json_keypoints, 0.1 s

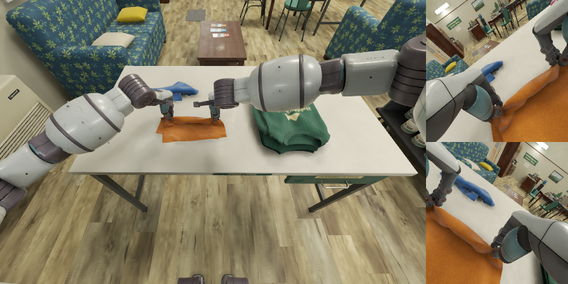R 746 -9 845, 1 1 -100, 100 9 1, 0, tips 22 46 154, 30 64 155, 6 60 155. L 750 204 848, 1 -1 -100, -99 15 -1, 0, tips 20 -45 154, 29 -63 155, 6 -62 154. Base. Head 0 55. Camera 192 0 1422, 57 0 -82, 0 -100 0
{"right": {"points": [744.3, -10.6, 964.5, 735.9, -10.4, 844.4, 755.8, -8.5, 844.7], "thumb": [21.9, 46.0, 154.2], "index": [30.4, 64.1, 155.4], "middle": [5.9, 60.4, 154.6]}, "left": {"points": [748.8, 205.1, 968.3, 739.7, 205.6, 848.2, 759.5, 202.6, 848.4], "thumb": [20.5, -45.1, 154.2], "index": [29.3, -62.7, 154.9], "middle": [5.6, -62.1, 154.3]}, "base": [0.0, 0.0, 0.000], "head": [-0.001, 0.961]}

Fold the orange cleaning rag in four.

{"right": {"points": [764.4, -10.7, 953.5, 754.7, -10.4, 833.5, 774.6, -8.5, 833.6], "thumb": [22.9, 67.2, 146.6], "index": [29.1, 49.5, 149.8], "middle": [6.5, 55.4, 152.2]}, "left": {"points": [767.7, 205.1, 958.3, 757.6, 205.6, 838.3, 777.3, 202.6, 838.3], "thumb": [22.9, -67.1, 146.6], "index": [28.7, -49.2, 149.7], "middle": [6.8, -56.6, 151.8]}, "base": [0.1, 0.0, 0.000], "head": [-0.001, 0.959]}
